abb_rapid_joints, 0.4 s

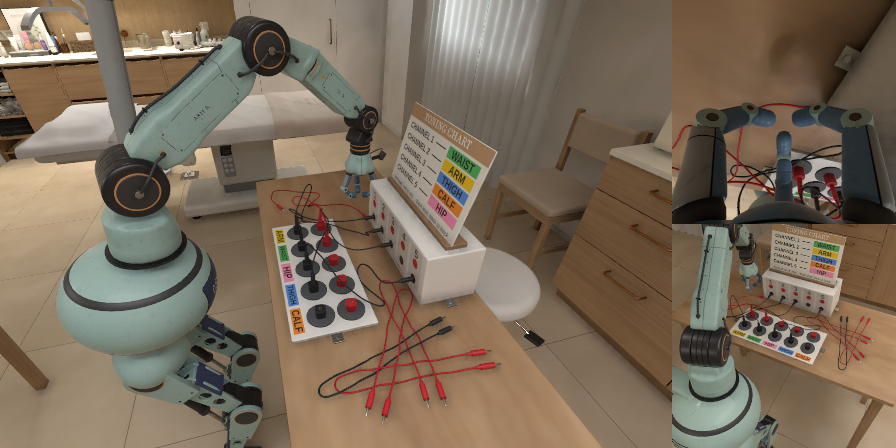R joints -21 42 83 -4 48 123, 520 210 54, -1 -1 -100, -16 -99 1, 21, tips 0 -19 133, 16 9 133, -16 9 132. Torso joints 272. Base. Camera 232 -704 612, 18 80 -57, 97 -24 -2
MoveAbsJ [-21.3,41.8,83.3,-4.0,48.2,122.9], vmax, fine, tool0;
g_MoveTo 21.1;
Set_thumb [0.0,-18.8,132.7];
Set_index [16.3,8.9,132.8];
Set_middle [-15.8,9.1,132.3];
Set_torso [271.9];
Set_base [0.0,0.0,0.0];

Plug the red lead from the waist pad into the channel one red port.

MoveAbsJ [-21.1,42.3,83.2,-4.0,47.4,122.7], vmax, fine, tool0;
g_MoveTo 21.6;
Set_index [16.8,9.3,132.4];
Set_middle [-15.9,9.3,132.3];
Set_base [-0.1,0.0,0.0];
